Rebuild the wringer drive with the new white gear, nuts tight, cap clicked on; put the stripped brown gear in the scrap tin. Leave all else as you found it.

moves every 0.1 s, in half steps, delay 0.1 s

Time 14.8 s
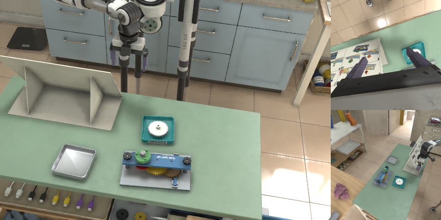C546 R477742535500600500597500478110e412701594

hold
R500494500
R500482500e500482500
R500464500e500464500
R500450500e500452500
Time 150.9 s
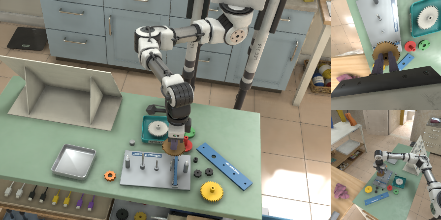C546 R520753448500600501505499600015e494709533

B505477500
B507469500
B508464500
R498500499 B508460500
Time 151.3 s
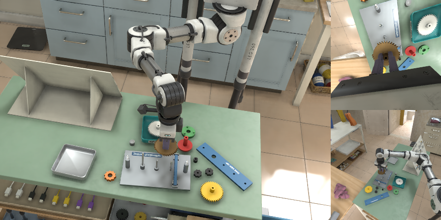C546 R512753449500600501505499600015e485709533

Re501490498 B508458500
B509458500
B509460500
B508463500
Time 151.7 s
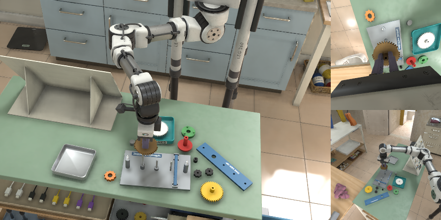C546 R495753449500600501505499600015e469708533

B507467500
B505473500
B504481500
B502489500
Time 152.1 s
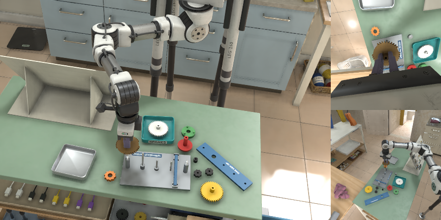C546 R481753449500600501505499600015e455708533

hold
hold
hold
hold
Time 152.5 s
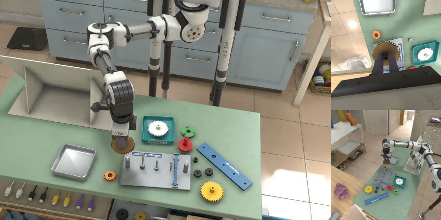C546 R478753449500600501505499600015e452708533

hold
hold
Re501470507
Re504442509
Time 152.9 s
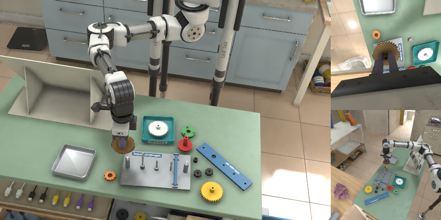C546 R478753449500600501505499600015e452708533

R500498500e509422508
Re514422508
Re519422504
R500498500e523424504
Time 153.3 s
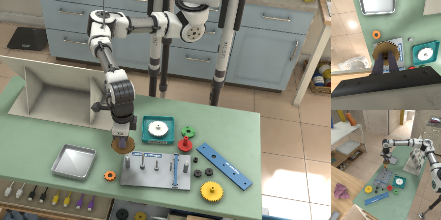C546 R479753449500600501505499600015e453695535

Re527424501
R501498498e531428499
R499498497e528442500
R498498499
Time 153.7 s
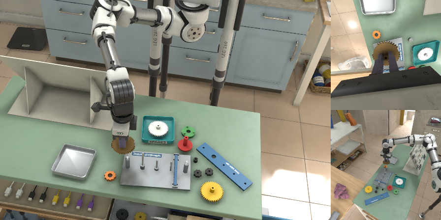C546 R479753449500600501505499600015e459680535

hold
hold
hold
R485506503e487518506
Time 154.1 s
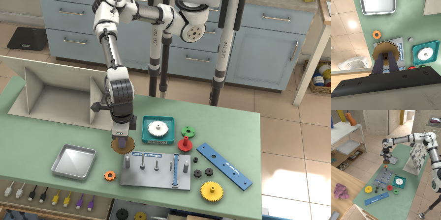C546 R478753449500600501505499600015e461676535

R463512504e475540511
R436524507e464564519
R416530510
R405532510
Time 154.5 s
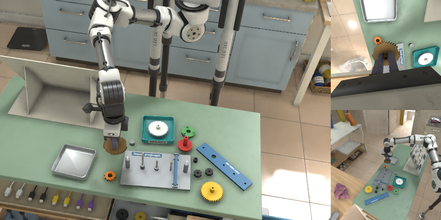C546 R470756450501600501505499600015e457683537

R400532510
R402534511e487528511
R402534511e489526507
R402532511e491526504
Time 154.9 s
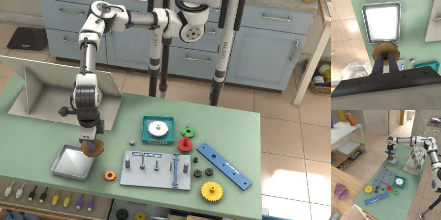C546 R450763451501600501505499600015e452692540

R407534509e492532498
R432538507e494530499
R461542503e496526495
R486532501
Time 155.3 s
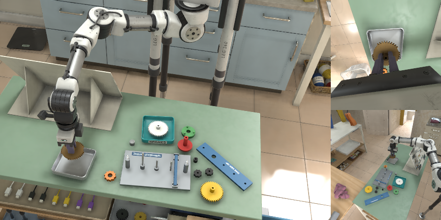C546 R434770453501600501505499600015e451698540

R496518500
R500506500
hold
hold
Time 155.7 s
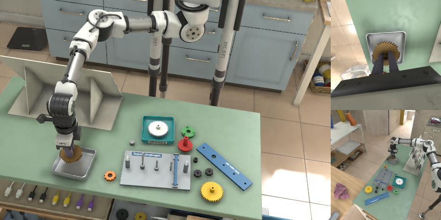C546 R433774453500600501505499600015e450700540

R500500500
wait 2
R503518502500502500500
R508536502
R506550501
R502546501
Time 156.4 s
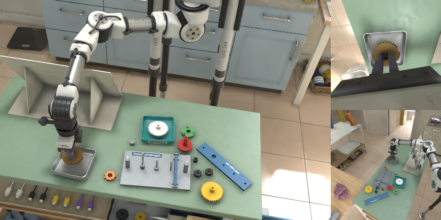C546 R434779453501600501506499600015e450702540

R500532500
R500516500500500500515
hold
R500502500
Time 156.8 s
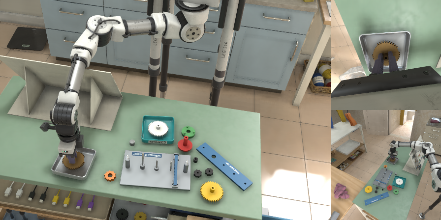C546 R434784453501600501506499600015e450706540

hold
hold
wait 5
R502478501e502482501
R502454501e502470504
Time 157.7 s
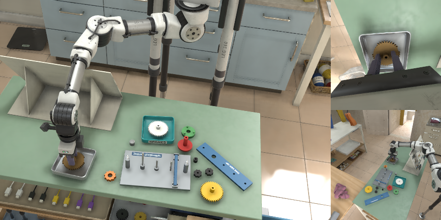C546 R434784453501600501506499600030e450706539

R502426501e504458505
R502416501e505458503
R501420498e507460504
R500438500
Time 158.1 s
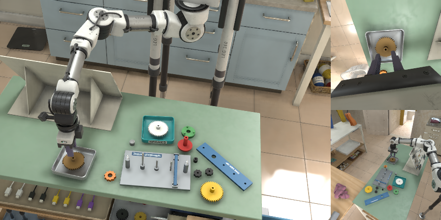C546 R434770453500600501506499600030e450699541

R500466500
hold
R500500500
hold
hold
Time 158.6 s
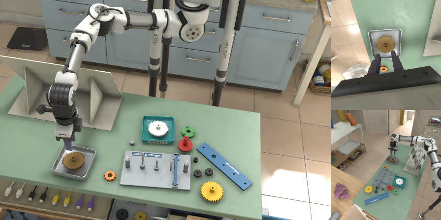C546 R434764453500600501506499600030e451695541

B500502500
B498507500
B497515500
R503498499 B495524500
B494531500
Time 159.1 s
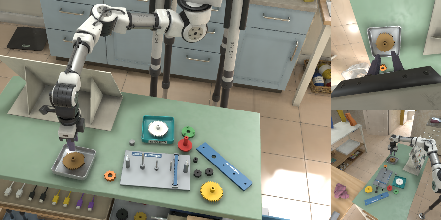C546 R438764453501600501506499600030e454695541

B492536500
B491539500
B491541500
B491542500
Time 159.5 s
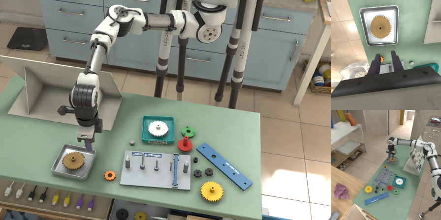C546 R453764453501600501506499600030e468695541

B492541500
B493537499
B494532499
B494525500
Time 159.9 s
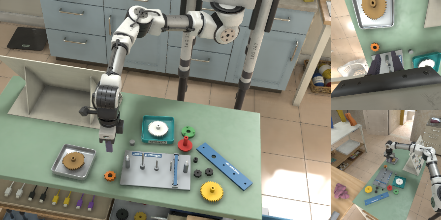C546 R469764453500600501506499600030e484695541

B496518500
B498510500
hold
hold
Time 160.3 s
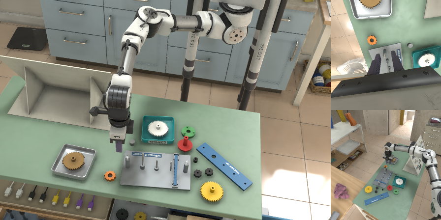C546 R476764453500600501506499600030e492695541

hold
hold
hold
hold
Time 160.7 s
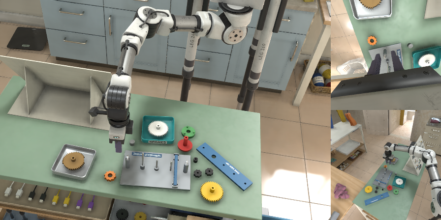C546 R476764453500600501506499600030e492695541

hold
R513504517500500500504
R529508535
R545514558
R559516575e487480575
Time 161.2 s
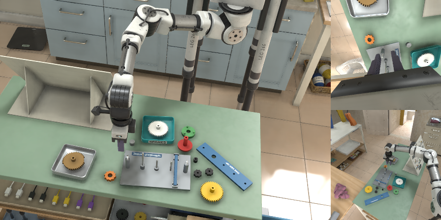C546 R478765456500600501506499600034e491694544

R569520585e491474585
R571520589e496474580
R571522589e498480577
R571522589e501482574
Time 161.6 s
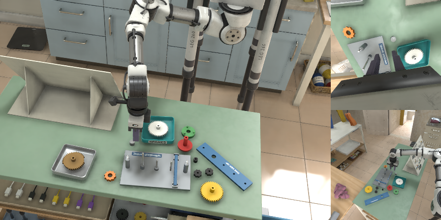C546 R491768472500600500506500600034e489690560

R571522589e499502575
R569524585e496522571
R551530564e495526553
R532538541e497522526
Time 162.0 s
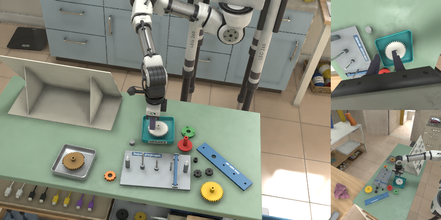C546 R505772489500600500506500600034e489689575

R515532518
R506520506
R500508500
hold
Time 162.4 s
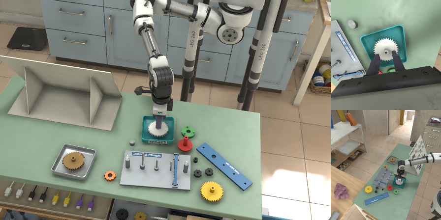C546 R509778495501600500506500600034e488693579

R500502500
hold
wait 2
R499520502502498501500
R498538503
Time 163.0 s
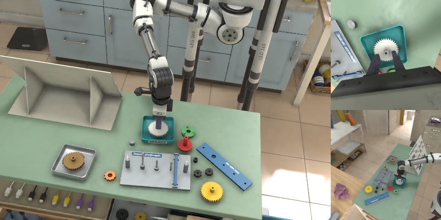C546 R509778495501600500506499600034e488693579

R499536502
R500518500
R500506500
hold
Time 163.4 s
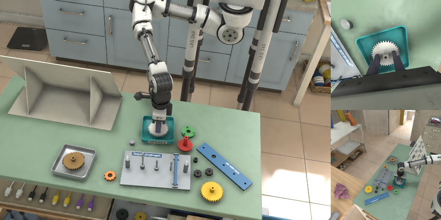C546 R509784495500600501505499600034e487696577

hold
R500500500500500500466
hold
hold
hold
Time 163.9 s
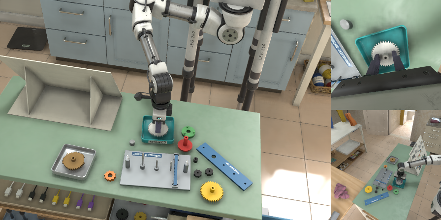C546 R509784495500600501505499600034e487697577

hold
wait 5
R498500499
hold
hold
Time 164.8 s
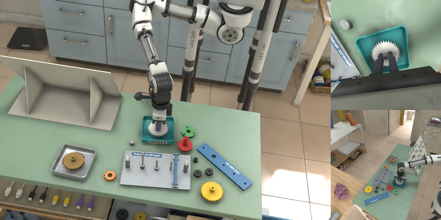C546 R509784495500600501505499600015e487697577

hold
R500494500
R501484498
R503464486
R507450467e504472477
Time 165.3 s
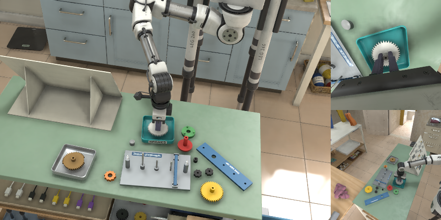C546 R509783495500600501505499600015e487696578

R515450437e502476444
R522460413e502486420
R527466400e503496405
R525470399e509500404
